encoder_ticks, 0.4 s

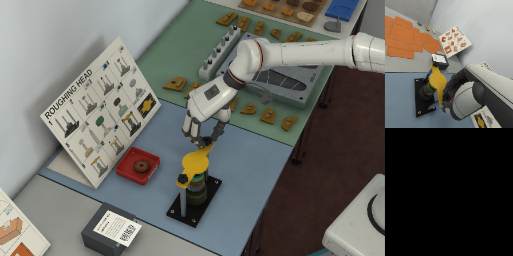R joints -13 10 105 25 54 -89, 578 243 209, 2 0 -100, 43 90 1, 20, tips 21 45 176, 33 87 178, 9 87 178, -14 61 79, -31 59 72. Torso joints 472. Base. Camera -92 1006 1350, 47 -49 -73, -72 -69 0
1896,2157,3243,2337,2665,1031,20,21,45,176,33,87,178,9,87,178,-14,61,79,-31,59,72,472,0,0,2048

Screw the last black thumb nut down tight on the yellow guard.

1896,2158,3248,2343,2660,1026,5,21,56,173,33,81,177,9,81,175,-14,62,79,-30,59,73,473,0,0,2048
